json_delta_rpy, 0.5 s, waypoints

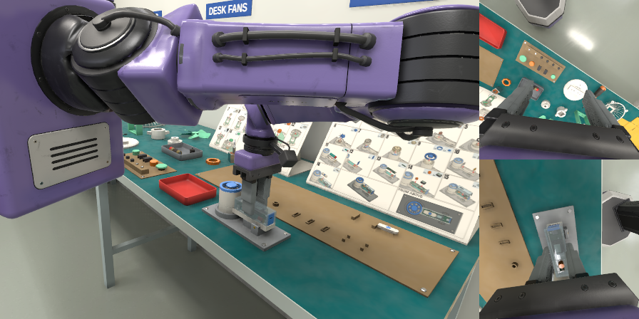R 349 -299 54, 0 0 -100, -92 38 0, 28. L 510 279 330, 0 0 -100, 0 100 0, 94. Base. Camera -197 -498 342, 87 38 -31, 42 -90 6

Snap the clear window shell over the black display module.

{"right": {"position": {"x": 0.2, "y": 0.0, "z": 3.5}, "grip": 0.46}, "left": {"position": {"x": -0.1, "y": 0.4, "z": -0.2}}, "base": {"forward": 0.2, "left": 0.1, "turn_left": 0.0}}
